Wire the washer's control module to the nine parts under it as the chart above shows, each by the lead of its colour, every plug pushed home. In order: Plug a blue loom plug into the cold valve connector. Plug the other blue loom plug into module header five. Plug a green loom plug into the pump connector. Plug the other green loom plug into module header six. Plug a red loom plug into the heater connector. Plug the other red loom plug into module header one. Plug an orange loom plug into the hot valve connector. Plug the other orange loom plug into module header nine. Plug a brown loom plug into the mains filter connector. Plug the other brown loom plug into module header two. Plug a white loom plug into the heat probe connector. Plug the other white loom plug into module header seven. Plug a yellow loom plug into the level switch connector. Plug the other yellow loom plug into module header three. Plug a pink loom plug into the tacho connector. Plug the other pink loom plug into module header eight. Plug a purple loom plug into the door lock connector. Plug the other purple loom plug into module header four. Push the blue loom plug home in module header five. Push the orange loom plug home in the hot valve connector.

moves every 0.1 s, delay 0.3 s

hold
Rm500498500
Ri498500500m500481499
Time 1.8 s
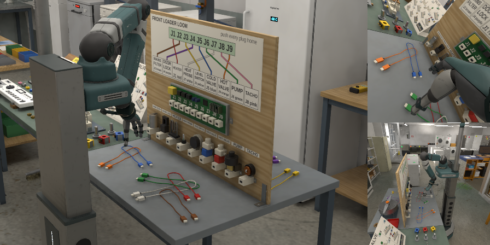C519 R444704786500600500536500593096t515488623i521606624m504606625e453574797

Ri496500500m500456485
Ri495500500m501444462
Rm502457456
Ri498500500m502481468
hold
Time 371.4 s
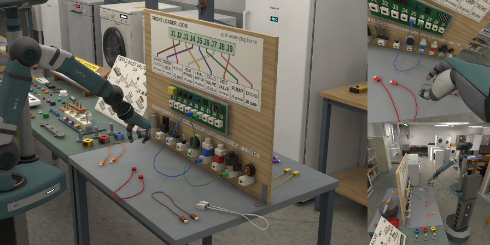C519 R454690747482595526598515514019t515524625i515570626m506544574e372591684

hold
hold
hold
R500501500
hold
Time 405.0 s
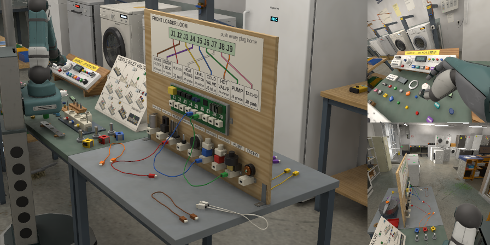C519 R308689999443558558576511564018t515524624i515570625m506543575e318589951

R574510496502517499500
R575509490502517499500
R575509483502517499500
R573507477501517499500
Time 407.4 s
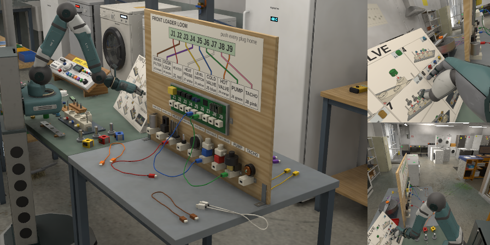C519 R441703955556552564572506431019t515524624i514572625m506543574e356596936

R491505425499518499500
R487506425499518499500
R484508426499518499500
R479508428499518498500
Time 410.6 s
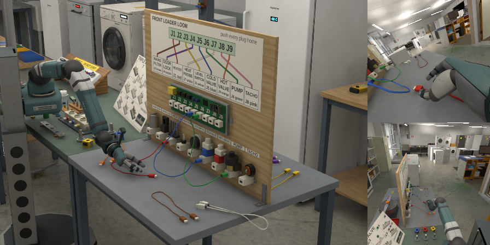C519 R452737788589543484483500401018t515524624i515571625m506543574e371651869

R504505499
hold
hold
hold
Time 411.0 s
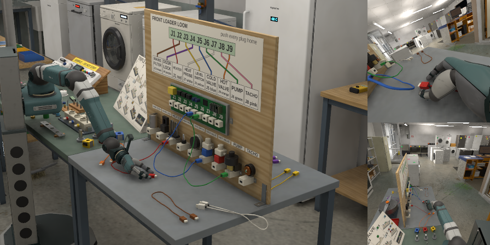C519 R461744785590542487485500401018t515524624i515571625m506543574e374664869

hold
R499500499
hold
hold
R500499500
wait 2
Rt500504500i500495500
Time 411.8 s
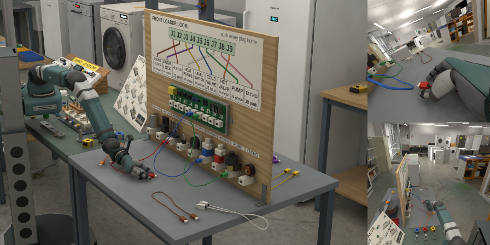C519 R461744785590542486485500401018t515524624i515571625m506543574e374665869

hold
Rt500504500i500495500
Rt500504500i500494500
Ri500494500
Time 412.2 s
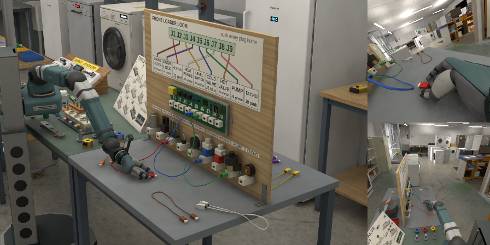C519 R461744785590542486485500401016t515525624i515569626m506543574e374664869

Rt500503500i501494500
Rt500503500i501494500
Rt500501500i501498500
Rt500503499i500496498m500500499
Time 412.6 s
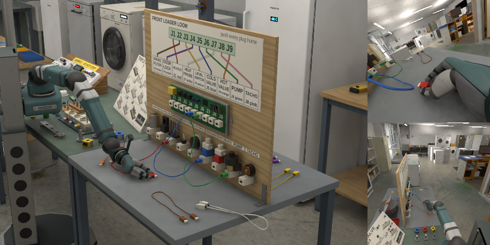C519 R461744785590542486485500401009t515529624i515563626m506543574e374664869

Rt500507498i501492497m500500497
Rt501510497i501490496
Rm500500497
Rt501510497m500500497
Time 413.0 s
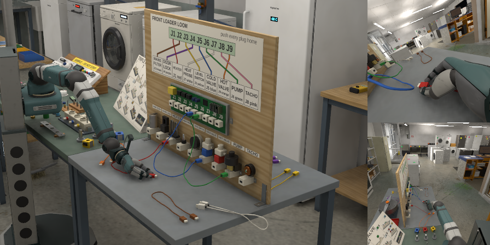C519 R461744785590542486485500401007t515530624i516560625m506543574e374664869

Rm500500497
Rm500500497
hold
Rm500500497
Rt501505499i501495499m500500499
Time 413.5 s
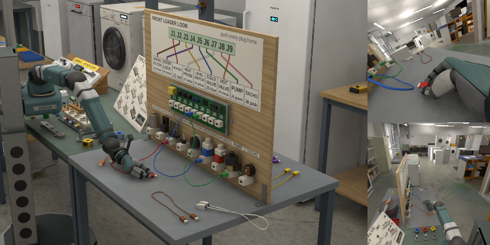C519 R461744785590542486485500401006t515531624i516559625m506544570e374664869

Rt500499500i500499500m500500501
Rt500498500i500502500
Rt500496500i500504500
Rt500493500i500509500m500500502
Ri499509500m500499503
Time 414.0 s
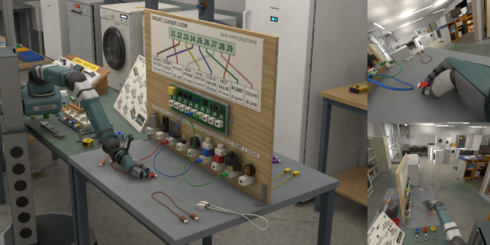C519 R461744785590542486485500401006t516531624i516560625m506544567e374664869

Rt500497500m500499503
Rm500500502
Rm500500502
Rm500500502
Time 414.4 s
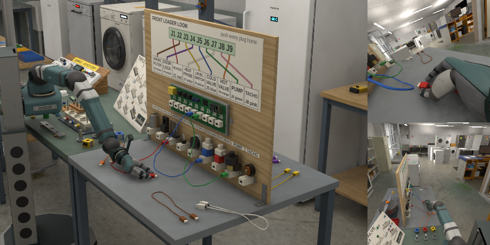C519 R461744785590542486485500401014t515525624i516566625m506544569e374664869

R500499500m500500502
hold
R500499500m500501501
R500498500
hold
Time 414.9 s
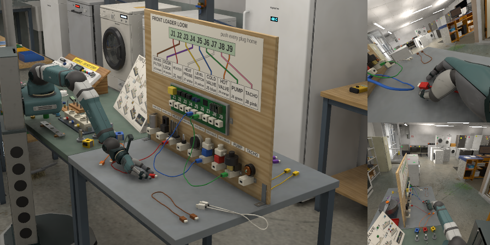C519 R461744785590542486485500401018t515524624i515570625m506543573e374664869

hold
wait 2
R497492501t500496500i500504500
R493482501500501500500
R487468502i500503500
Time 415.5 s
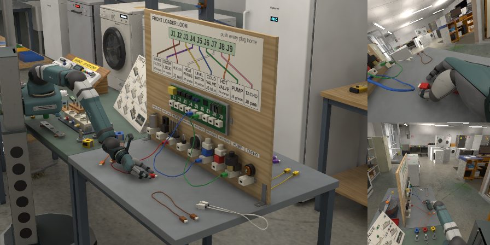C519 R461743784590542486485500401018t515524624i515570625m506544574e374664869

R481457504500502500500
R475449510501501503500
R472447518501500507500
R470451528502498511500
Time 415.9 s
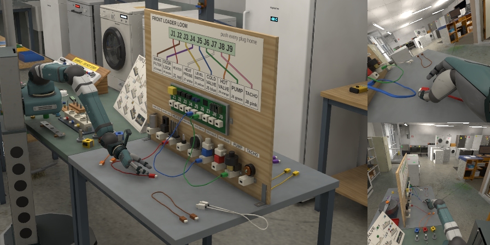C519 R459738785589542486484500401023t515521624i515574625m506544574e373655869

R470456536504496514500
R470458540504495516500
R469458541504494517500
R469459541505493517500
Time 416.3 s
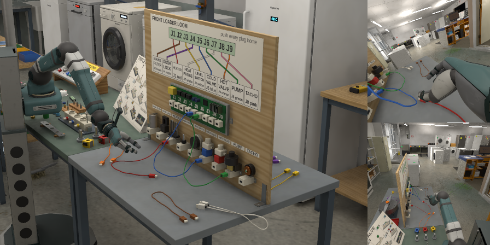C519 R446715792585550486484500401024t515520624i515574625m506544574e365628876

R469459541505493517500
R470459540506492517500
R471459540506491516500
R476460544505490515500
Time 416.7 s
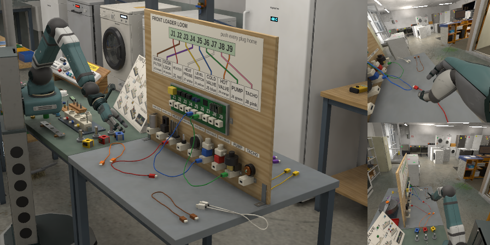C519 R432697810572569496491504400024t515520624i515574625m506544574e351605892

R484463548505487514500
R497467554504484513500
R508470557503482512500
R512472559502481511500
